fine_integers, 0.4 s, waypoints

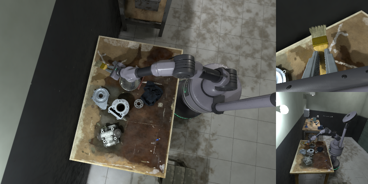R 760 -2 94, 69 -24 -68, -31 -95 2, 15. Camera 490 304 1164, 3 -16 -99, -98 -18 0
75975,-210,9405,27237,-4239,11857,1540

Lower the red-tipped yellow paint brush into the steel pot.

66333,1098,13079,30447,1702,11032,967
